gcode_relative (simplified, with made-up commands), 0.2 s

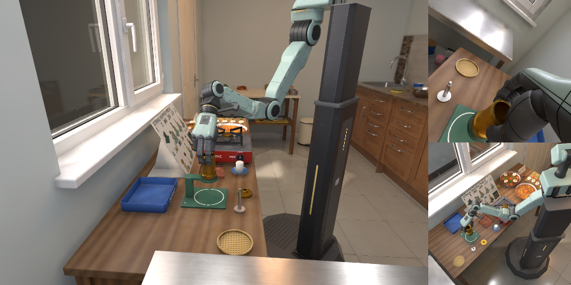R 84 649 177, 0 1 -100, -47 88 1, 42, tips 20 26 149, 31 86 150, 8 87 150, -13 52 68. Base. Camera -546 1249 561, 66 -66 -35, -71 -71 -1

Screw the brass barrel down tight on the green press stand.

G91 G1 X0.0 Y-0.4 Z-0.1 A-0.1 B0.3 C-16.3 S26.7
